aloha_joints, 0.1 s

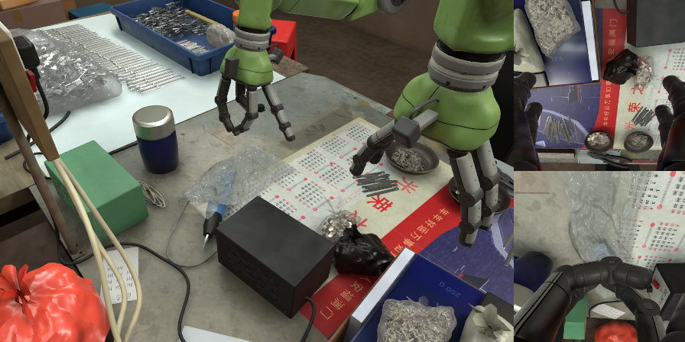R joints 6 7 44 56 142 117 37, 603 -240 127, 19 2 -98, -14 99 -1, 60, tips 18 28 100, 18 104 128, -18 8 147, -18 -8 147. L joints -8 28 43 42 120 147 -142, 623 125 230, 0 0 -100, 0 -100 0, 126, tips 18 74 147, 18 -74 147, -18 -74 147, -18 74 147. Torso joints 703. Camera 992 261 557, -49 -57 -66, -76 65 1
[-0.132, 0.487, 0.751, 0.726, 2.100, 2.571, -2.480, 1.00, 0.018, 0.074, 0.147, 0.018, -0.074, 0.147, -0.018, -0.074, 0.147, -0.018, 0.074, 0.147, 0.097, 0.114, 0.764, 0.983, 2.487, 2.050, 0.648, 0.47, 0.018, 0.028, 0.100, 0.018, 0.104, 0.128, -0.018, 0.008, 0.147, -0.018, -0.008, 0.147, 0.703]

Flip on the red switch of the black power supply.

[-0.132, 0.488, 0.751, 0.725, 2.100, 2.572, -2.480, 1.00, 0.018, 0.074, 0.147, 0.018, -0.074, 0.147, -0.018, -0.074, 0.147, -0.018, 0.074, 0.147, 0.084, 0.296, 0.621, 0.884, 2.591, 1.871, 0.708, 0.47, 0.018, 0.028, 0.101, 0.018, 0.103, 0.128, -0.018, 0.008, 0.146, -0.018, -0.008, 0.146, 0.703]
